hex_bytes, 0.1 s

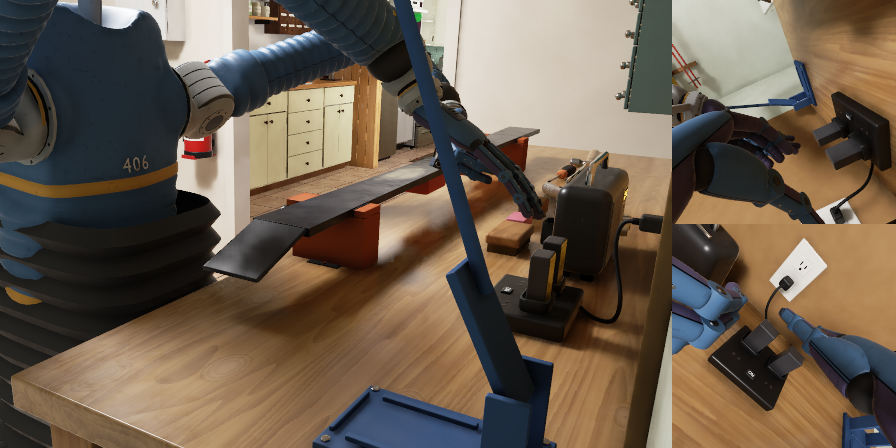R 175 221 890, 0 100 0, 87 0 -49, 32, tips 74 113 86, 27 155 117, 5 164 126, -17 154 121. L 270 192 1016, 68 38 -62, 65 8 76, 75, tips 15 3 142, 23 -87 142, 6 -87 142, -10 -87 137. Camera 363, 1 27 96, 100 -3 0

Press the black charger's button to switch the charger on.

800800800800800800BCF8027DC82C80E7BD85080A76C8708047F68108008008008008008005AD800800800800800800800800800800800800
